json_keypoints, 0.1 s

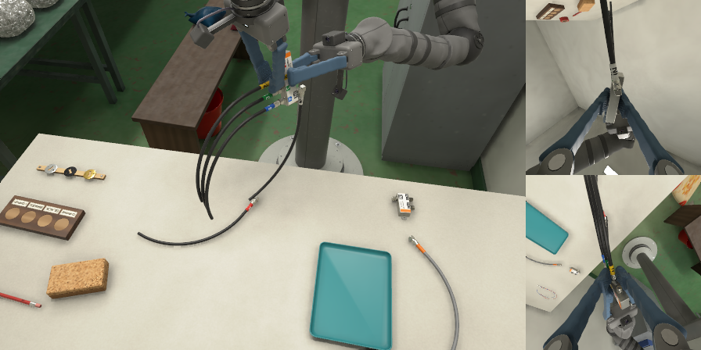R 669 -77 316, -16 12 -98, -64 -77 1, 10. L 637 -49 306, 76 -64 14, 57 75 35, 16. Camera 1228 13 753, -61 -13 -78, -16 99 -4
{"right": {"points": [688.0, -91.3, 433.5, 678.3, -65.3, 315.7, 658.9, -88.7, 316.1]}, "left": {"points": [545.9, 27.4, 288.7, 646.8, -35.7, 312.1, 626.2, -62.9, 299.3]}}

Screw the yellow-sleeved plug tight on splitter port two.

{"right": {"points": [687.9, -90.6, 433.4, 674.4, -69.3, 315.7, 661.7, -84.7, 316.1]}, "left": {"points": [545.1, 27.2, 288.6, 641.2, -42.3, 309.4, 629.8, -57.3, 302.2]}}
